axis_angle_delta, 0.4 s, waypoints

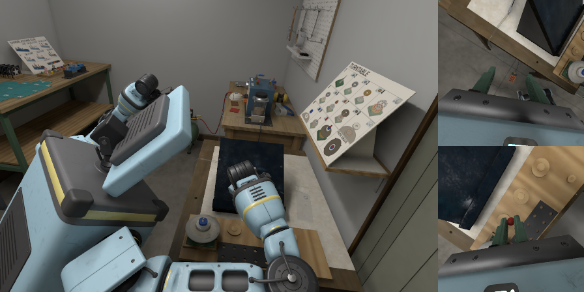R 520 -207 143, 34 2 -94, 4 -100 0, 15. L 484 272 281, 38 -19 -90, -42 -91 1, 65. Base. Camera 26 -569 756, 58 64 -51, 77 -63 8

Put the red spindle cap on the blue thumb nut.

right position: -8.0 5.7 0.2; rotation: 0.00 0.02 -1.00 9.2; gripper: 0.8
left position: 0.0 0.0 -0.1; rotation: 0.38 0.92 0.04 0.1
base: 0.0 0.0 0.0
